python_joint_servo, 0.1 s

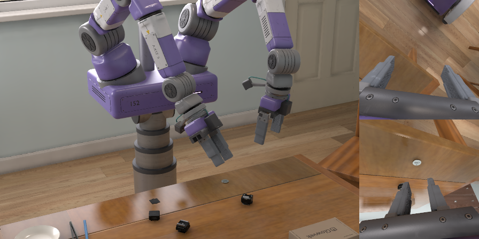R joints -16 53 -12 108 -18 -13 -5, 555 -25 71, 53 31 -79, -50 87 0, 34. L joints -4 50 -10 90 -10 49 36, 486 163 79, -15 -9 -98, -50 87 0, 94. Torso joints 197. Camera 1715 -679 691, -85 39 -36, 42 91 -2
right.servo_j([-0.280, 0.929, -0.201, 1.886, -0.312, -0.227, -0.096])
right.gripper.move(0.034)
left.servo_j([-0.077, 0.876, -0.167, 1.563, -0.178, 0.862, 0.635])
left.gripper.move(0.094)
torso.move(0.197)

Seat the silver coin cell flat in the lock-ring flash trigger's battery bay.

right.servo_j([-0.282, 0.953, -0.186, 1.785, -0.310, -0.022, -0.084])
left.servo_j([-0.078, 0.877, -0.168, 1.560, -0.178, 0.865, 0.636])
